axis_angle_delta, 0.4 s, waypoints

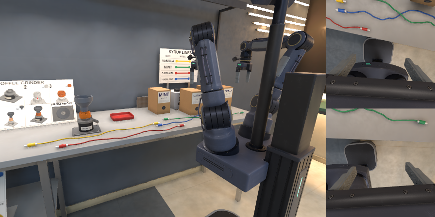R 292 -339 1170, 0 0 -100, 0 -100 0, 110. L 378 -12 1171, 0 0 -100, 0 -100 0, 110. Base. Camera -399 798 1293, 79 -55 -26, -57 -82 3

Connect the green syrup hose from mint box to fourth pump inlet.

right position: 0.0 0.0 0.0; rotation: -0.86 -0.51 -0.07 0.2
left position: 0.0 0.1 0.0; rotation: -0.79 -0.61 0.06 0.2
base: 1.2 -7.4 -6.6
